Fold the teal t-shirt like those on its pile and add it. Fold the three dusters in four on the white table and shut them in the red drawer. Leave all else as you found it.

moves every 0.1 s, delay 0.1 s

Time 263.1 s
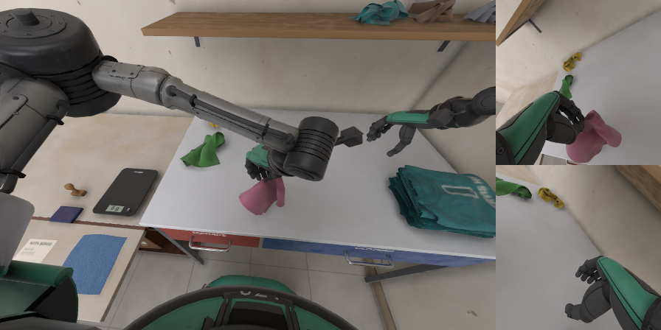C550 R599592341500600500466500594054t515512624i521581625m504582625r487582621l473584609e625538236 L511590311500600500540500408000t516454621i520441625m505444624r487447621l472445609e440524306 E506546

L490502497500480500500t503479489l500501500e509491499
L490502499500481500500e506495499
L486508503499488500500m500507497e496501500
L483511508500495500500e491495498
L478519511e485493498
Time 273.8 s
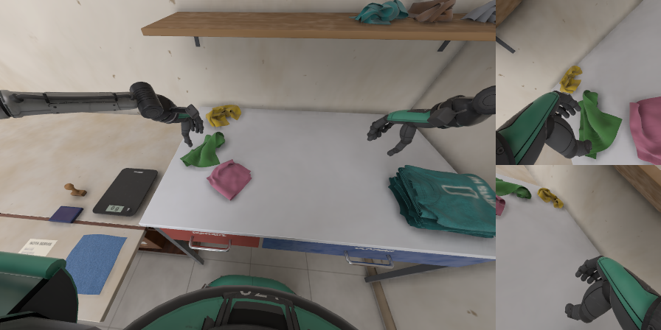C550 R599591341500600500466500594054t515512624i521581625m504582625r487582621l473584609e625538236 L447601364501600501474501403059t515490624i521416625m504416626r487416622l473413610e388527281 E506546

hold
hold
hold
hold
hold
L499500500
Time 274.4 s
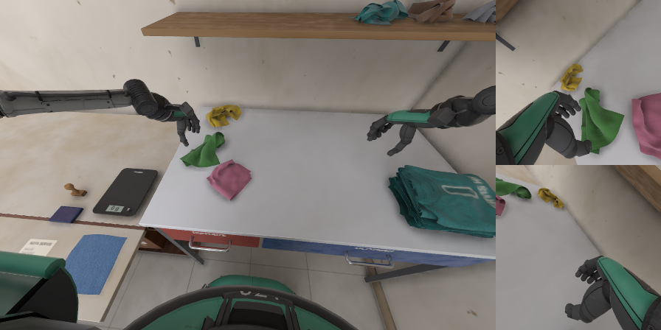C550 R599591341500600500466500594054t515512624i521581625m504582625r487582621l473584609e625537236 L446601364500600500474500404059t515490624i521416625m504416626r487416622l473413610e387527280 E506546

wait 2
L500500500
hold
L500500500
L506500497501497500500t500498500i500501500m500501500r500502500l500503500
L517501491501491500500t501493500i500503500m500502500
L526502485501487501500t500495500i500505500m500505500r500504500l500503500
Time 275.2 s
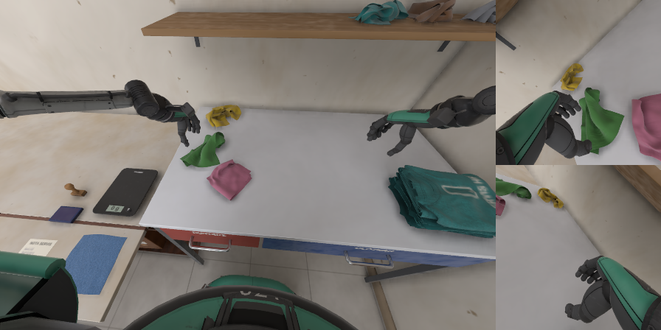C550 R599591341500600500466500594054t515512624i521581625m504582625r487582621l473584609e625537236 L447601364501600500476501403058t515489624i521416626m504417626r487417622l473415610e387527280 E506546

L529504484501485501500t500494500i500503500m500502500l500503500
L528505485501485500500t501487498i500507499m500505499r500505500l500505500
L526506486500485500500t500498500i500504500m500504500l500503500e519496518
L524507486501485500500t500495499i500505499m500504499r500505500l500505500
L524507487501485500500t499503501i500501500m500501500r500502500l500500499
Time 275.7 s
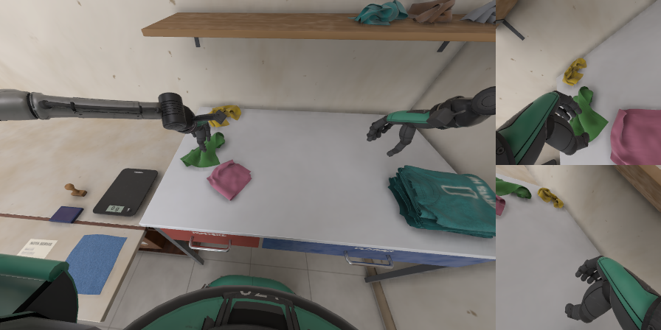C550 R599592341500600500466500594054t515512624i521581625m504582625r487582621l473584609e625538236 L460604357500600502502502400041t516479624i521424625m504423625r487422622l473420610e393527286 E506546

L522510487501485500500t500498500i500504500m500505500r500505500l500503500
L522509489501485500500l500504500
L520511490500485500500t500496500i500504500r500505500l500505500
L518511491500485500500i500504500m500504500r500504500l500504500
L516511492501485501500t500497500i500504500m500505500r500505500l500504500e527505516
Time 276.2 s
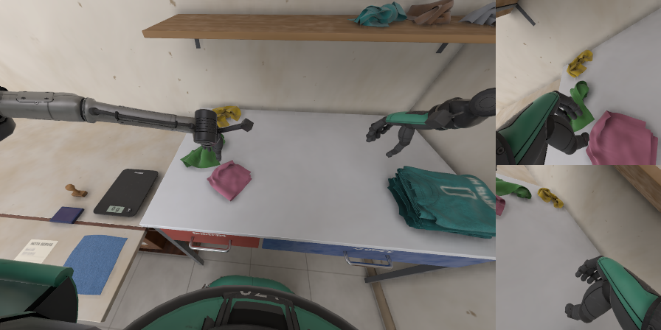C550 R599592341500600500466500594054t515512624i521581625m504582625r487582621l473584609e625538236 L471609351499600503528503404033t515477624i521429625m504428625r487429622l473426609e404529295 E506546

L515512492501485501500t500497500i500504500m500505500l500505500e528506515
L514512493501485500500t500497500i500504500m500505500r500505500l500505500e526508513
L513513495500485500500t500497500i500504500m500504500l500505500e524510511
L511513496500485500500t500497500i500504500m500505500r500505500l500505500
L510513497501485500500t500496500i500504500m500504500l500504500
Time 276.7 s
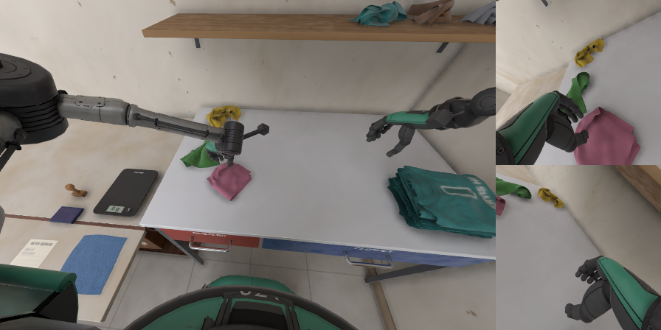C550 R599592341500600500466500594054t515512624i521581625m504582625r487582621l473584609e625538236 L478615348498600504552504414022t515473624i521435625m504436625r487435622l473433609e417532302 E506546

L508515498501488500500i500503500
L507517499t499496500
L505520499t500495499i500502500m500502500
L504523499t500499500i500501500m500501500
L504522499500500500500t500498500i500501500e511510502
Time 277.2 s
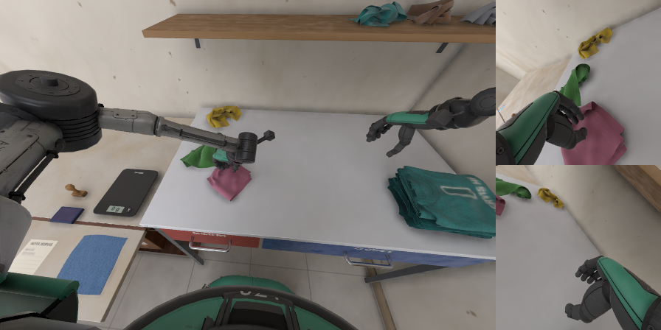C550 R599592341500600500466500594054t515512624i521581625m504582625r487582621l473584609e625538236 L482624347497600504563505422012t515467624i521439625m504440625r487438622l472437609e425539305 E506546

L503520500t500501501m500499500
L502516500
L501512499i500499500
L500508500
L500505500
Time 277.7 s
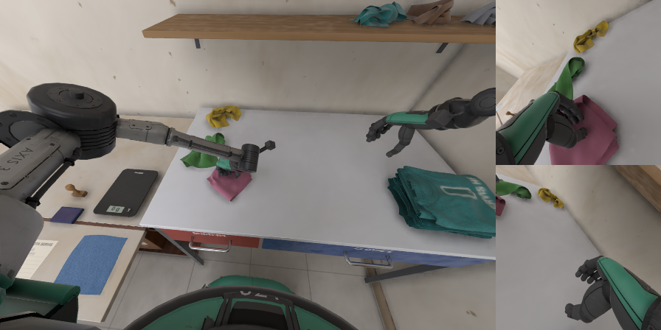C550 R599592341500600500466500594054t515512624i521581625m504582625r487582621l473584609e625538236 L483632347497600504563505422013t515467625i521439625m504439625r487438622l472437609e429544306 E506546

L500504500
hold
hold
L499503501t500503500i500497501m500496501r500497500l500497500
L498503502t500504500
L497503502t501507500i500493501m500492501r500495500l500495500
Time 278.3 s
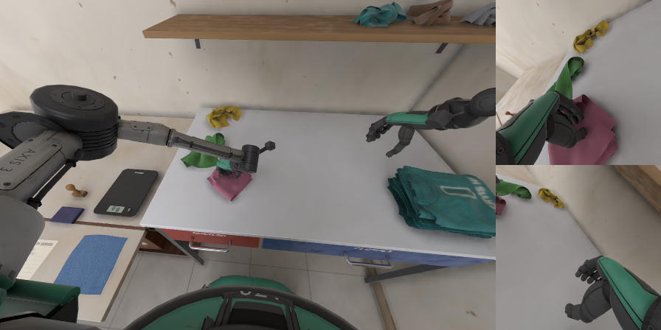C550 R599592341500600500466500594054t515512624i521581625m504582625r487582621l473584609e625538237 L483633348497600504563505422013t515467624i521439625m504439625r487438622l472436609e429545306 E506546

L497503502t501505500i500495500m500494501r500499500l500499500
L497503503t501510500i500491500m500489501r500495500l500495500
L497503503t501508500i500494500m500493501r500498500l500498500
L496502503t501513500i501490500m500488501r500494500l500494500
L496502503
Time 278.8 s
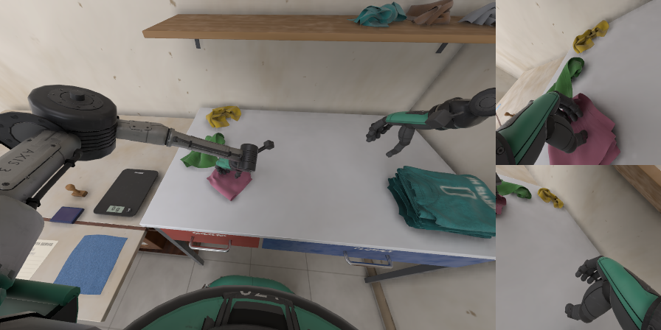C550 R599592341500600500466500594054t515512624i521581625m504582625r487582621l473584609e625538237 L482633349497600504563505422027t514473623i521431625m504432625r487432622l472430609e429545306 E506546

L497502503t502514501i500490500m500487501r500494500l500494500
L497502503t501511500i500492499m500489500r500495500l500495500
L497502502t501512501i500495500m500489500r500494500l500494500
L497502502t501513500i500499500m500491500r500494500l500494500
L498502502t501511500m500497500r500495500l500495500
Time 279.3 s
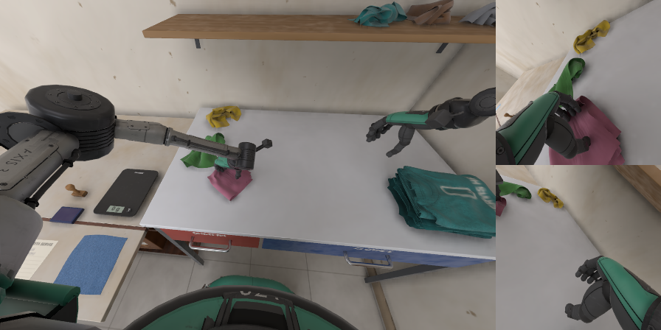C550 R599592341500600500466500594054t515512624i521581625m504582625r487582621l473584609e625538236 L481633350497600504563505422053t515486623i521419625m504417625r487424622l472422609e428545305 E506546

L498502502t501511499i500498500m500501500r500494500l500495500
L498502502t500504500i500501500m499500500r500498500l500498500
L497502502t500498501i500502500m500499500r500502500l500502500
L498502502t500496501i500501500m500499500r500501500l500502500
L497502502t500498501i500495500m500498500r500496500l500496500
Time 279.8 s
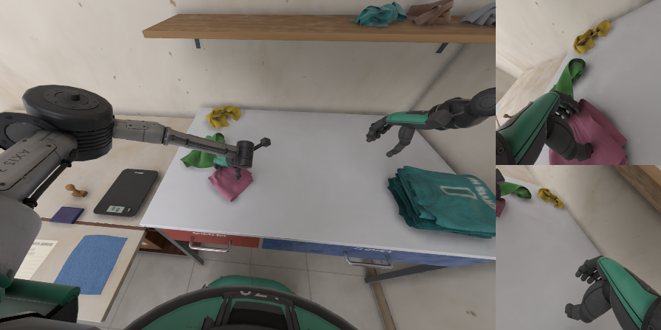C550 R599592341500600500466500594054t515512624i521581625m504582625r487582621l473584609e625538236 L480633352497600504563505422063t515495624i521419625m504414625r487419622l472417610e427544305 E506546

L497502502t500500501i500492500m500498500r500492500l501494500
L496502503t500499500l500493499
L496502503t500502500i500494500m500496500r500493500l501496499
L496502503t500501500l500496499
L497501503t500503500i500494500m500494500r500494500l500495498
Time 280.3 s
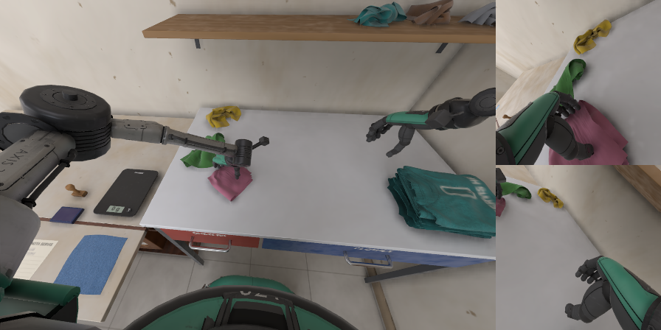C550 R599592341500600500466500594054t515512624i521581625m504582625r487582621l473584609e625538236 L479633353498600504563504422071t515497624i521412625m504412625r487412622l472410609e427544305 E506546

L497501503t500500501i500498500m500498500r500498500l500497499
L497501503t500504500i500495500m500495500r500495500l500495498
L497501503t500502500i500498500m500498500r500498500l499496499
L497501503t500505500i500494500m500494500r500494500l499494497
L497501502t500504500l500496498
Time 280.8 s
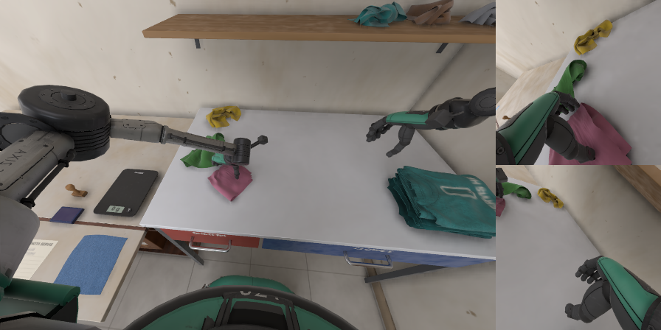C550 R599592341500600500466500594054t515512624i521581625m504582625r487582621l473584609e625538236 L478633354497600504563505422084t515504624i521405625m504405625r487405622l472404607e426544305 E506546

hold
hold
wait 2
L499500498502501502500t500500501
L499498496505502504500e505496502
L500497494506503505500t499499500
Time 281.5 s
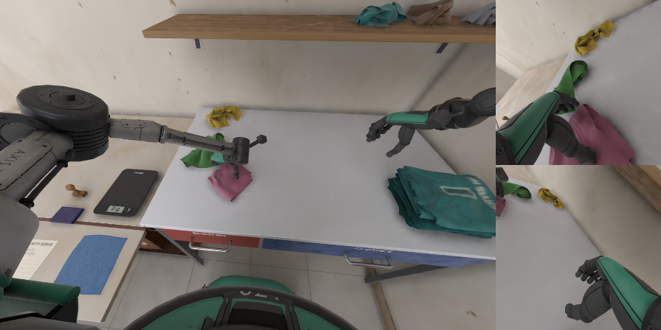C550 R599592341500600500466500594054t515512624i521581625m504582625r487582621l473584609e625538236 L477633355497600505562506422092t515508624i521401625m504401625r487401622l472400605e426544305 E506546

L499497493507503505500t499498500i500501500m500501500r501501500l500499500
L498498491506503505500i499502500m500502500r501505500l500504502
L496498489506503505500t499493502i499505501m500504501r500507500l500507503
L495499485506503505500t499496500i500502500m500502500r500501500l500502501
L494499482506503505500t499494501i500503500m500501500r500503500l500502501
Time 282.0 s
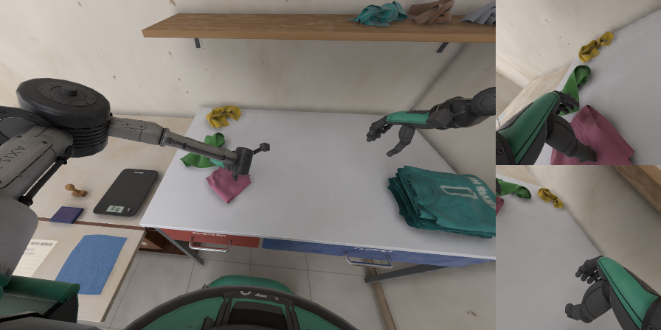C550 R599592341500600500466500594054t515512624i521581625m504582625r487582621l473584609e625538236 L476631352490598515558518420087t516505625i521403626m504403625r488405622l473404607e427542305 E506546

L493500480506504504500t499503499i500500499m500502500r500499500l500497499
L492500480505504504500t499501499i500499500m500501500r500501500l500499500
L494501485503502503500t499493500i500505501m500503500r500504500l500503501e500498500
Lt498502499i500501500m500501500r500499500l500499500
Lt498501500i500501500m500501500r500501500l500501500
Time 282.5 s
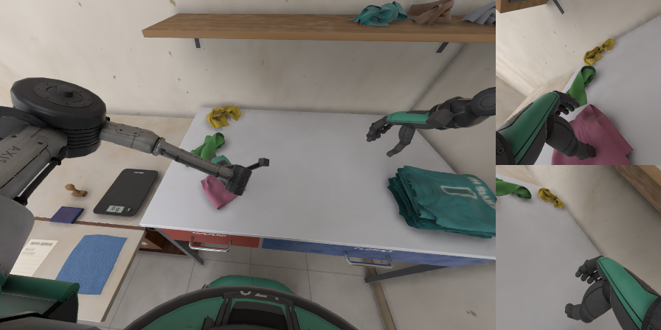C550 R599592341500600500466500594054t515512624i521581625m504582625r487582621l473584609e625538236 L473630343485596524552528419079t517499625i521406626m504406625r488407622l473406607e425542305 E506546

Lt498504499i500498499m500499500r500497500l500498499
hold
Lt498504499i500499500l500500501
L494502496500499501500t499502499i500500501m500501500r500500499l500499500
L486502490500496501500i500501500r500501500
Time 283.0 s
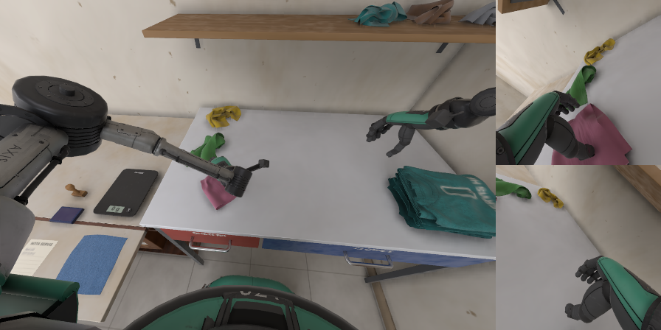C550 R599592341500600500466500594054t515512624i521581625m504582625r487582621l473584609e625538236 L473630343485596524552529420079t516499625i521406625m504406625r488405622l472405607e426542305 E506546

L479502485500494500500t499499500i500502500r500505500l500501501
L476502484500493500500t499493501i500504500m500502500r500506500l500505502
L475502485499493500500t499498500i500499500m500501500r500502500l500502501
L475502487499493500500t499501500i500501500m500501500r500498500l500499500e479507492
L474502488499493500500m500501500r500498500l500499499e477509490
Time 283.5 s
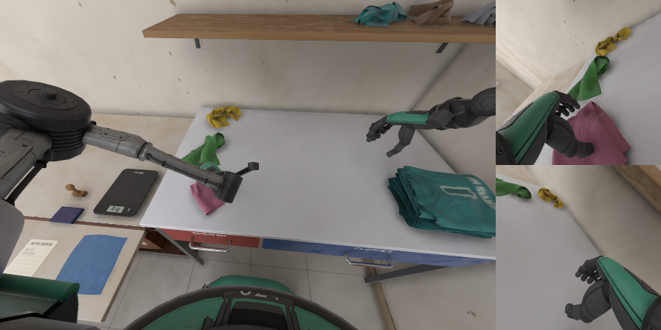C550 R599592341500600500466500594054t515512624i521581625m504582625r487582621l473584609e625538236 L463630336483596522560527425072t516495625i521408626m504408625r488410621l472408608e419542303 E506546

L474502489499493500500r500499500
L473502490499493500500t499499500r500503500l500502501
L472503491499493500500t499494500i500502500m500501500r500504500l499501500
L471503492499492500500t499499500i500501500r500503500l499499500
L471503493499492500500t499495500i500503500m500503500r500504500l500502500
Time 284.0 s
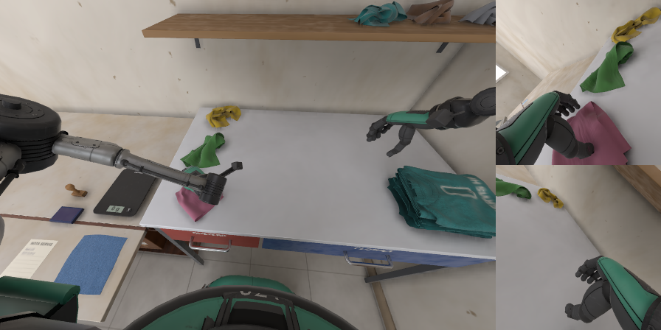C550 R599592341500600500466500594054t515512624i521581625m504582625r487582621l473584609e625538236 L451630332482597518569525432070t516494625i521410626m504409625r488411622l473411609e408544298 E506546

L471502494499492500500t499502500i500501500m500502500r500498500l500498499
L470502495499492500500
L476502496500494500500t498504500r500497500
L486502498l500499500
Lt498501499
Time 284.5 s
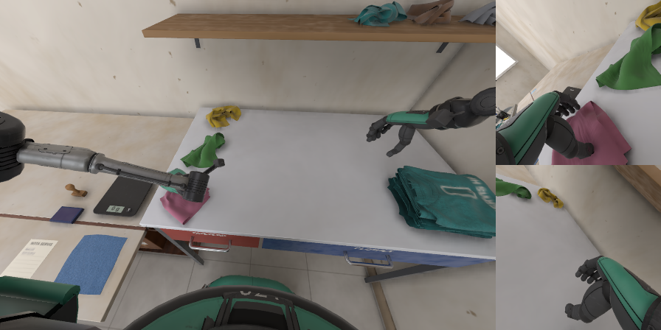C550 R599592341500600500466500594054t515512624i521581625m504582625r487582621l473584609e625538236 L438630329482597515577523441070t516496625i521411626m504411625r488410622l472409608e399544292 E506546

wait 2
Lt498500500
L499499499t498499500
L499490499
L499481500
L500475501t500499501
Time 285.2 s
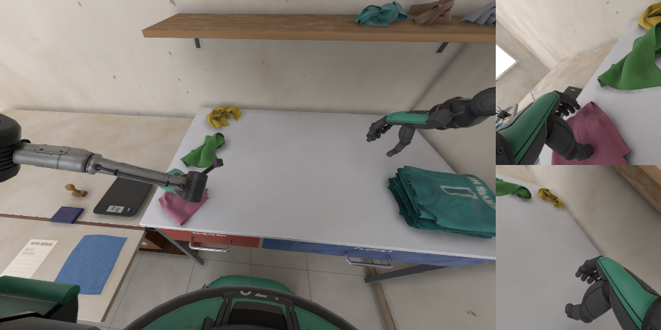C550 R599592341500600500466500594054t515512624i521581625m504582625r487582621l473584609e625538236 L438629329481597515577524441071t514496624i521411626m504411625r488410622l472408608e398543291 E506546

L499476500499501500500t501499501r500501500l500501500
L499478501498508499500
L498480502496514499500
L497482504496518498500t501495500i500502500m500501500r500501500
L496482505495519497500t501499500m500502500r500501500l500501501e473494469
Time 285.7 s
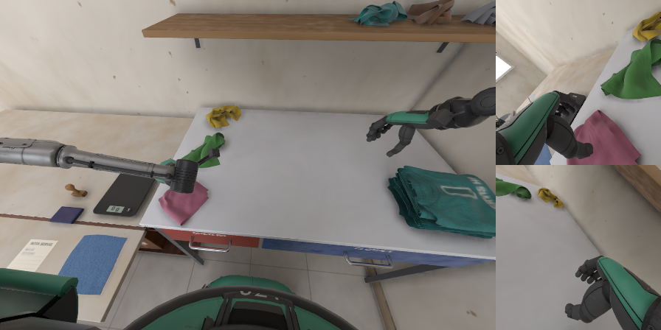C550 R599592341500600500466500594054t515512624i521581625m504582625r487582621l473584609e625538236 L437618329483598514571521433070t514495625i521411626m504411625r488411622l472410608e391538286 E506546

L495483507495519497500t501498500r500501500e474501466
L494483509496519498500t501493500i500505500m500504500r500502500e475502465
L493484512496519498500t500499500i500501500m500501500r500501500
L493485514496519498500t500495500i500503500m500502500r500502500l500501500
L492485515495519497500t499503500i500499500m500500499r500501500l500501500
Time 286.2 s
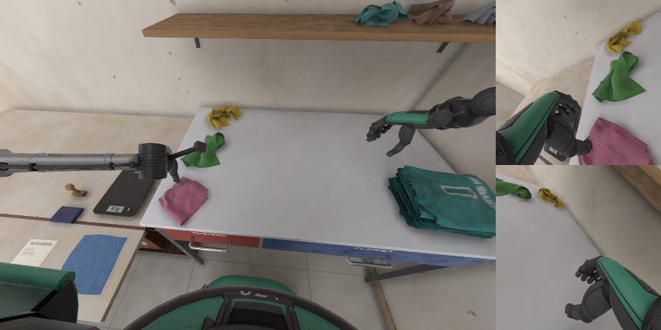C550 R599592341500600500466500594054t515512624i521581625m504582625r487582621l473584609e625538236 L435610333491599510546513412060t516489625i521415626m504414625r488413622l472410609e379536270 E506546

L491487516495519497500t500502500m500501500r500502500l500499500
L490488517496519497500i500499500r500501500l500501500
L491489519496519498500r500501500l500502500
L490491520496519498500t500495500i500503500m500501500
L490492520496517498500t500499500i500501500
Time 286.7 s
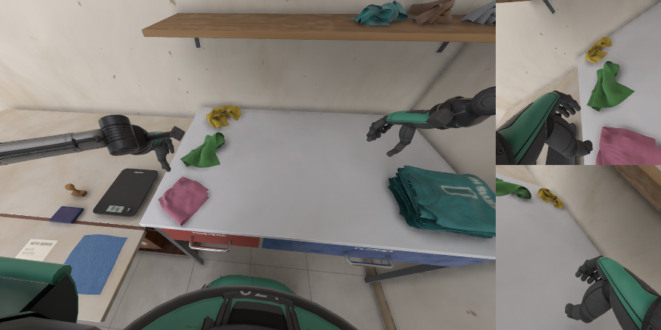C550 R599591341500600500466500594054t515512624i521581625m504582625r487582621l473584609e625538236 L431603341498600503516504401062t515491625i521415626m504415625r488414622l472413609e374536260 E506546

L493495512498511498500t500497500i500502500m500502500
Lt500502500i500499500m500501500
L500500500
Lm500499500
hold
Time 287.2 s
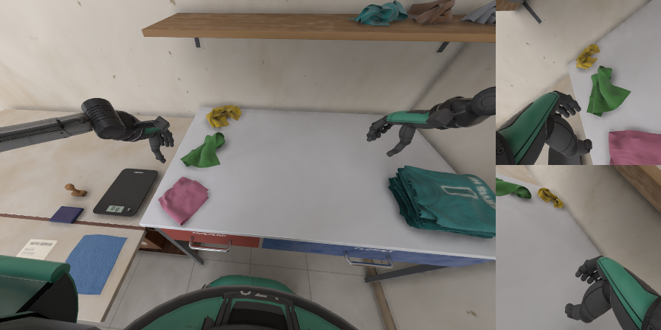C550 R599592341500600500466500594054t515512624i521581625m504582625r487582621l473584609e625538236 L429601346500600500500500400059t515490625i521416626m504416625r488415622l472413609e374535258 E506546

L501500499
L503500499 B500503500
L506500499 B500505500
L508500499 B500508500
L509501499 B500510500
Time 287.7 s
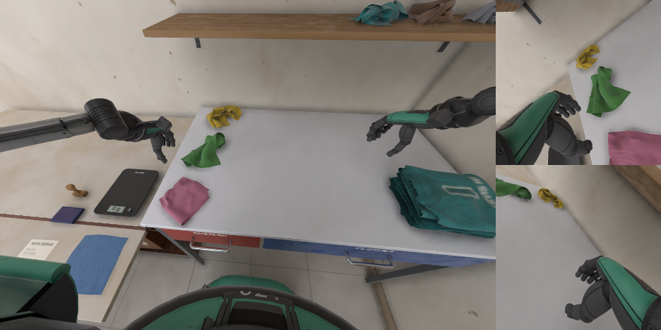C550 R599592341500600500466500594054t515512624i521581625m504582625r487582621l473584609e625538236 L430601346500600500500500400060t515491625i521416626m504416625r488415622l472413609e374535259 E506546

L512500499 B500513500
L513500499 B500514500
L515500498 B500515500
L516500498 B500516500
L517499498 B499517500
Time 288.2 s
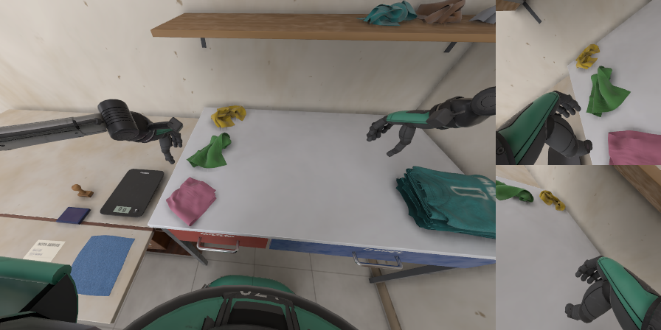C550 R599592341500600500466500594054t515512624i521581625m504582625r487582621l473584609e626538236 L437602345500600500500500400060t515491625i521416626m504416625r488415622l472413609e377535263 E506546

L516499499e506495512 B499517500
L515500498e506493512 B500516500
L514500498e506494511 B500515500
L514501499e506499510 B500513501
L512499499 B500511500
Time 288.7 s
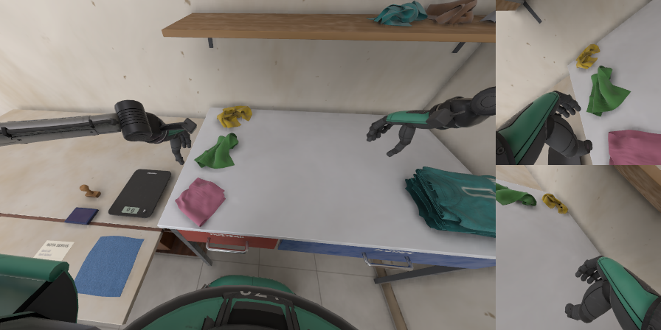C550 R599591341500600500466500594054t515512624i521581625m504582625r487582621l473584609e626537236 L445601345500600500500500400060t515491625i521416626m504416625r488415622l472413609e380532269 E506546

L509499498 B500508500
L506500499 B500506500
L504500500 B500504500
L502499500
hold
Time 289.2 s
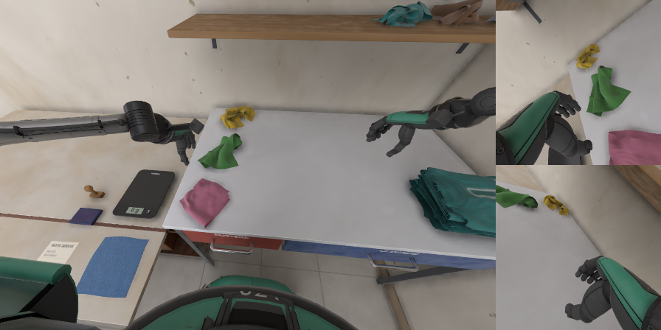C550 R599592341500600500466500594054t515512624i521581625m504582625r487582621l473584609e625538236 L448602345500600500500500400060t515491625i521416626m504416625r488415622l472413609e380532272 E506546

hold
hold
hold
hold
R480501502500498500500 L498501503501504500500r500502500l500502500
R460503504500497500500 L496501506502507500500t500495500i500503500m500502500r500504500l500504500
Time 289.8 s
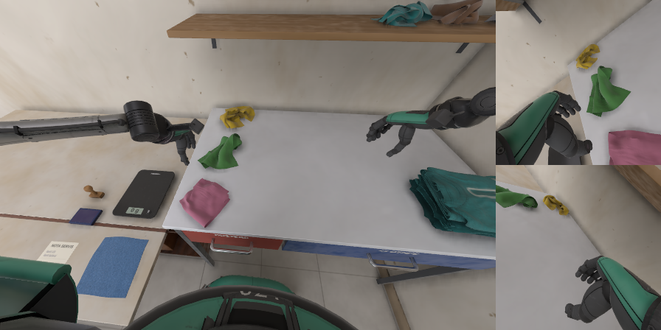C550 R599592341500600500466500594054t515512624i521581625m504582625r487582621l473584609e625538236 L448602345500600500500500400060t515491625i521416626m504416625r488415622l472413609e380532272 E506546

R447505505500496500500 L495502507503509499500t500499500i500502500r500502500l500502500
R447505505500496500500 L495503507503509499500t500497500i500504500m500505500r500504500l500503500
R448505505500496500500 L496504507502510499500t500498500i500502500m500501500
R450506505500496500500 L496504507502510499500t500489499i500506500m500502500r500505500l500504500
R452507506500496500500e490500526 L497504508502509499500t500497500i500504500m500504500
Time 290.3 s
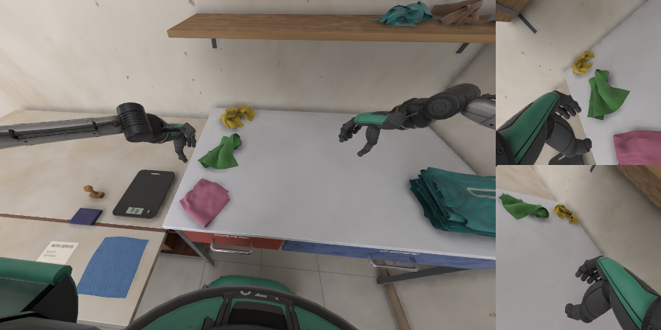C550 R577594343500600500460500592054t515512624i521581625m504582625r487582621l473584609e623539245 L446603348501600504485504401053t515488625i521419626m504419625r488419622l472418609e379534269 E506546

R452508506500496500500e488498528 L497505508503509499500t500497500m500503500r500504500l500504500
R453507506500496500500 L497505508503509499500t500489498i500507499m500506499
R454508506500496500500 L497505507502509499500t500497500i500504500m500504500r500503500l500504500
R455508506500496501500 L498504508502510499500t500497500m500502500l500502500
R455509506501496501500 L499505508503510499500t500495499i500504500m500503500r500504500l500503500
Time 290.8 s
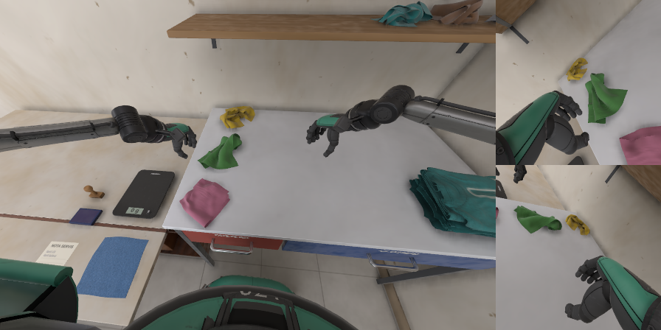C550 R553598346501600499454501589054t515512624i521581625m504582625r487582621l473584609e617539259 L445606352504600507470508405035t515476624i521427625m504425625r488425622l472423609e378535268 E506546

R456510505501496500500 L499506508503509499500t500501500i500502500m500503500
R456509506500496500500r500499500 L499506508503509500500t500497500i500503500m500502500r500504500l500504500
R457509506500496500500e477503526 L499506508502509500500t500501501m500501500r500502500l500502500
R458510506500496500500 L500506508502509499500r500502500l500503500
R459510507501496500500 L500506509502508498500t500493499i500505499m500503500
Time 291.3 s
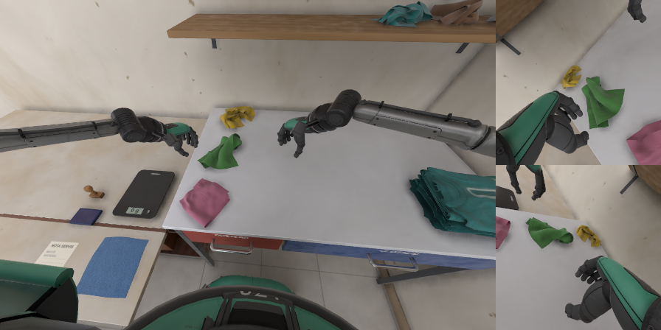C550 R530603349500600499448501585054t515512624i521581625m504582625r487582621l473584609e606542273 L444608356506599511454512412031t515475624i521430625m504428625r488430622l472427609e379535269 E506546

R458510509501496501500 L501506510503507498500t500499500i500502500m500504500r500502500
R457511510501495501500t500501500 L501507510502506499500t500497499i500502500m500501500
R456512512501495500500e466505522 L502507510502506499500t500502500m500501500r500502500l500502500
R457513514501496500500 L502507511502507498500t500499500
R457513515501496500500 L502508512502507498500t500495499i500502499m500502499r500502500
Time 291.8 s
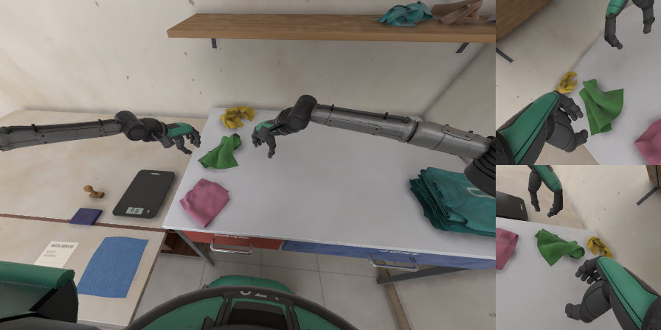C550 R509608354500600500442500581054t515512624i521581625m504582625r487582621l473584609e591546284 L445612361509599513444516419025t515472624i521433625m504430625r488432622l472429609e381535273 E506546

R459515514500496501500 L502509512502506498500t500502500i501500500m500501500
R461515514501496501500 L503509510503506498500t500498500i500502500l500502500
R466516514501496501500 L502510509503506498500t500502501i500500501m500501501
R469516513501496500500 L502511508502506499500m500500501r500501500
R475517512501496500500 L503513507502506499500t500492498i500504499m500503499
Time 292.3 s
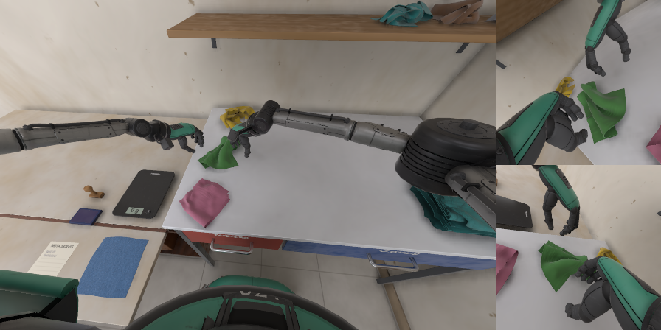C550 R489616361499600500436499577054t515512624i521581625m504582625r487582621l473584609e572551292 L446616367514598516436521426022t515471624i521435625m504432625r488434622l472432609e384540277 E506546

R479518510501496500500 L503514505502506498500t500501500i500501500m500501500
R484523509 L503519503502504498500t500495499i500504499m500502499e506516505
R487526508 L504524502t500503501i500499500m500501500
R491527506 L504526501t500499500i500501500
R494523504 L503524501t500495499i500502500m500501500
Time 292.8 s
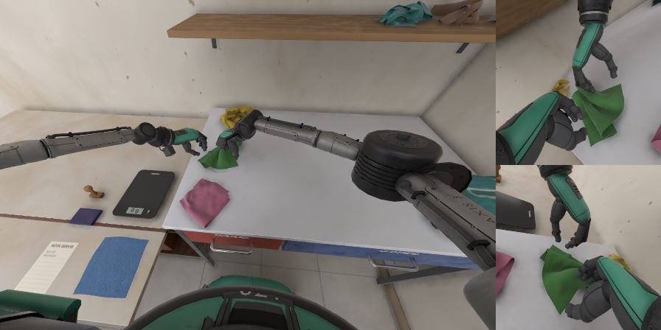C550 R479626366499600500432499573054t515512624i521581625m504582625r487582621l473584609e556558293 L448625369518597517431524432017t515468623i521438625m504434625r488435621l472433609e387548280 E506546

R497516502 L502517501t500502501i500499501
R499510500 L501511500i500498500
R500505500 L500505500
R500504500 L500503499
L500503499t499503500
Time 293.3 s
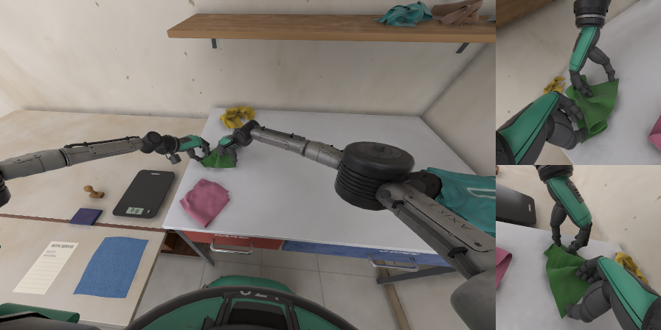C550 R477634367499600501432499573054t515512624i521581625m504582625r487582621l473584609e550562291 L448633370518597517431525432018t515468624i521436625m504435625r488435621l472433609e389553281 E506546

Lt500504500
hold
Lt500505501
Lt500504501m500499500r500502500l501502500
R501502499t500503500i500498500m500499500r500495500l500495500 Lt500498500i500502500m500501500r500505500l501505500
R502502498t501509499i500495500m500498499l500494500 Lt501494499i500504499
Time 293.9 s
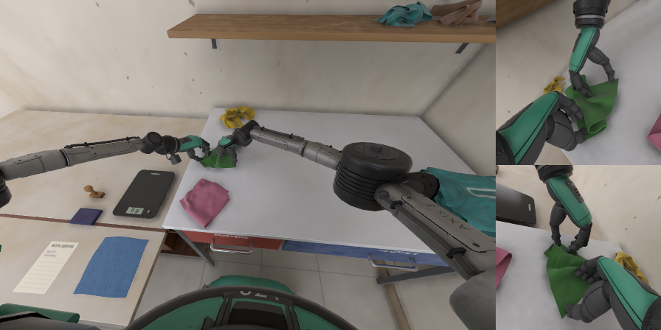C550 R477634368499600501432499573054t515512624i521581625m504582625r487581621l473584609e550562291 L448633370518597517431525432018t515468623i521436625m504435625r488436622l472434609e389553281 E506546

R504502497t501518497i500491499m500495499r500495500 Ll500503500
R504502497t502527494i499486498m500492498r500497500l500497500 Lm500501500r500502500l500502500
R503502497t502526494i499486498m500490499r500496500l500496500 Lt500501500
R503501497t501515497r500494500l500494500 Lt500503501i500499501
R503500496t500504500i500494499m500493500r500492500l500492500 Lt499504501r500501500l500501500
